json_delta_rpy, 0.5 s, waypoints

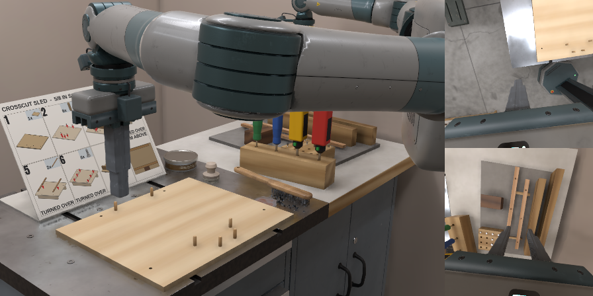R 355 -808 215, 0 2 -100, -57 -82 -1, 46. L 614 283 258, 0 0 -100, -53 -85 0, 0. Base. Camera 314 1114 624, 15 -93 -32, -99 -16 1

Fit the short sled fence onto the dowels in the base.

{"right": {"position": {"x": -11.3, "y": -75.4, "z": -36.0}, "rotation": {"roll": -1.0, "pitch": -0.1, "yaw": 0.0}}, "left": {"position": {"x": 0.2, "y": -0.2, "z": 0.4}}}
